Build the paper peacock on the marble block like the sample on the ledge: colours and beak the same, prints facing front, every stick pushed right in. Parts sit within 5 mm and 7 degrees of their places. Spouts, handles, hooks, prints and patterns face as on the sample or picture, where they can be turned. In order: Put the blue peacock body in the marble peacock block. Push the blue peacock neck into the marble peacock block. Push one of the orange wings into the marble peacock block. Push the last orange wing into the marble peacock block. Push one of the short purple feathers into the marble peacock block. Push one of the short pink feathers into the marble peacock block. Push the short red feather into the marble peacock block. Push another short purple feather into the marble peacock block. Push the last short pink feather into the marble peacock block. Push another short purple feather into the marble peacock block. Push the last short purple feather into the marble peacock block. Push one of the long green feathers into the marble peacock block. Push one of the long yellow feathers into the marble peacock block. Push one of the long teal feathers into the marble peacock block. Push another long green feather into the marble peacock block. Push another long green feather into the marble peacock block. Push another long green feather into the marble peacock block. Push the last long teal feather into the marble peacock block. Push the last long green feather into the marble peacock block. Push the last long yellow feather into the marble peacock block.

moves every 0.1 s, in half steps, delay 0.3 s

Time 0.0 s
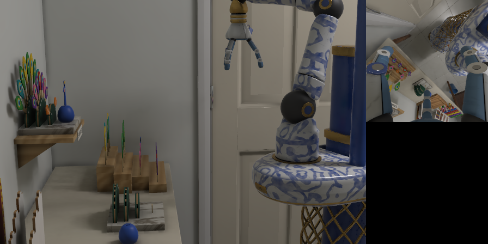C512 R548547737499600501546501411142t500418647i571541647m429541647e618498696

hold
B503501496
B510503487
B520506475
B530508463
B537509453
B542510446
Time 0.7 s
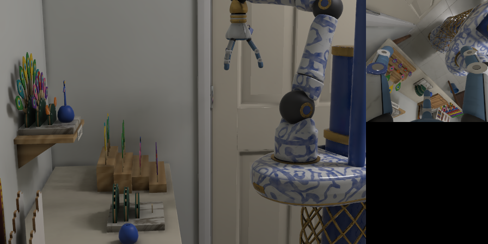C512 R548547737499600501543501410142t500418647i571541647m429541647e617498695

B546511442
B546512442
B544511444
B541510449
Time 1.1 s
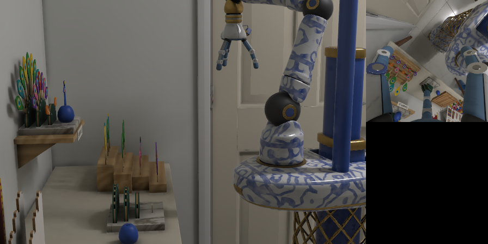C512 R543547734499600501530501404142t500418647i571541647m429541647e606498683

B535509456
B526507467
B516505479
B507502491
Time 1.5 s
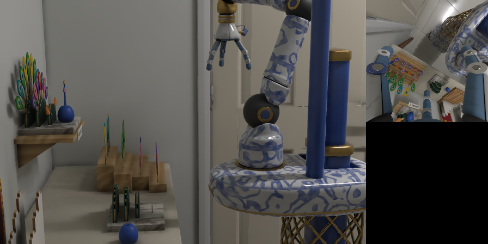C512 R537547731500600501514501401142t500418647i571541647m429541647e590498670

hold
hold
hold
hold
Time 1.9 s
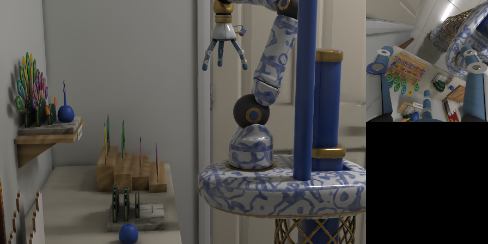C512 R535547730500600501508501400142t500418647i571541647m429541647e583498666

R500496500
R500482500e500484500
R500470500e500468500
R500468500e500462500
R500476500e500474500
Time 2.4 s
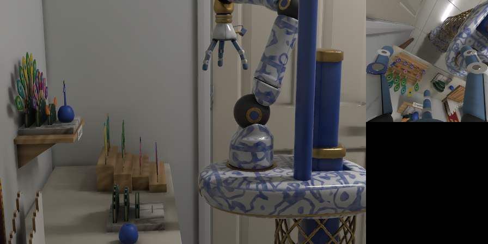C512 R535547730500600501508501400142t500418647i571541647m429541647e583498666

Re500488500
hold
hold
R490504483t500501500i499500500m501500500
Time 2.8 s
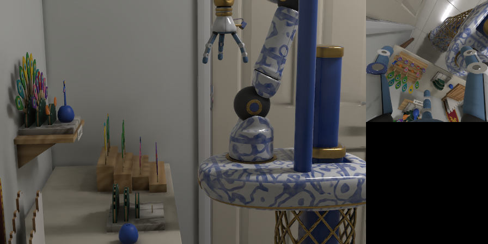C512 R535540730500600501508501400142t500418647i571541647m429541647e583492666

R479512463t500507500i494497500m506497500
R467524442500498500500t500512500i490494500m510494500
R459534427t500511500i490494500m510494500
R454540416500498500500t500509499i491495499m509495499
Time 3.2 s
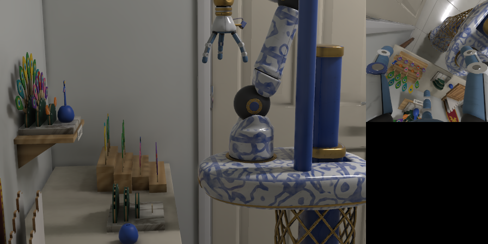C512 R534541729499600501508501400142t500418647i571541647m429541647e584491665

R454542413t500506500i491495500m509495500
R454544413497496500500t500505500i491494500m509494500
R454546413t500505500i490494500m510494500
R454548413t500507500i492495500m508495500
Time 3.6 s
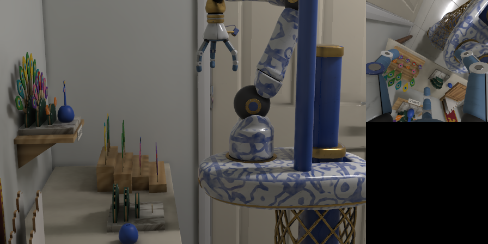C512 R526548714500600502510502400121t500431647i559534647m441534647e588493662

R454550413499498502500t500508500i496498500m504498500
R454550416t500508500i498499500m502499500
R456552417497496500500t500500501i494497500m506497500
R457552416t500512500i478487497m522487497
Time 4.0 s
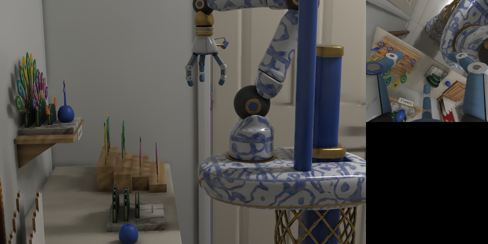C512 R516558695500600501511501401100t500438647i548528647m452528647e589494661

R457554416499498502500t500501500i499500500m501500500
R457554416499498502500t500507499i497498500m503498500
R457554416t500497500i512507501m489507501
R457556418496498502500t500499500i507504500m493504500
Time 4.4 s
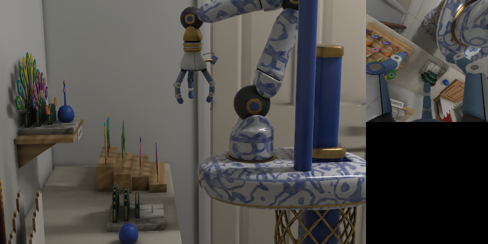C512 R506569677501600501514501401085t500444647i541524647m459524647e584491661

R457556418498496503500t500498500
R459558417499496502500
R459558417
R457558418497498500500
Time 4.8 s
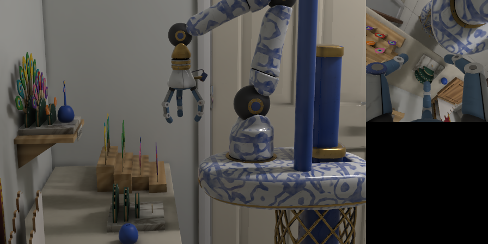C512 R497581659500600501515501401085t500448647i543525647m457525647e572487661

R457558418496496502500
R459558417498496503500
R460558415499496502500
R459558417499496502500
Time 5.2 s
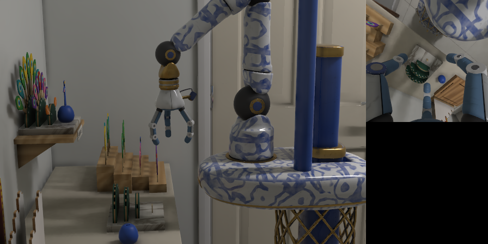C512 R488594641501600502517501402089t500447647i545526647m455526647e552485657

R459560417499496502500
R460558418498494503500
R459558417496494502500
R459558417497494500500
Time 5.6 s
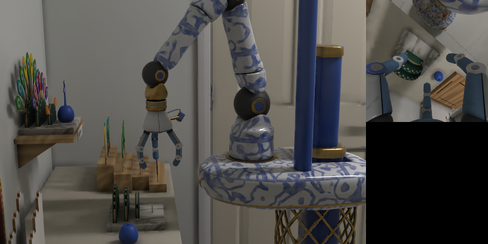C512 R479607623501600501520501402089t500447647i545526647m455526647e531488650

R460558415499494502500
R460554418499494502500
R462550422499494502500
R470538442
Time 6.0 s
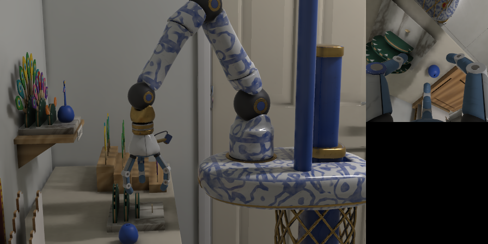C512 R471619605501600501524500403089t500447647i546526647m455526647e514497639

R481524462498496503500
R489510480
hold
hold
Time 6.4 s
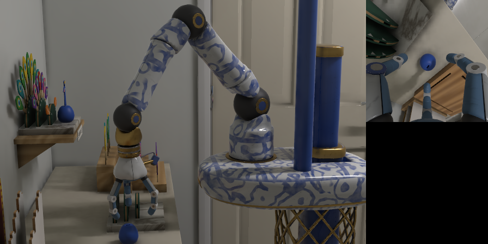C512 R464630590501600501528501404089t500447647i546526647m455526647e503508627

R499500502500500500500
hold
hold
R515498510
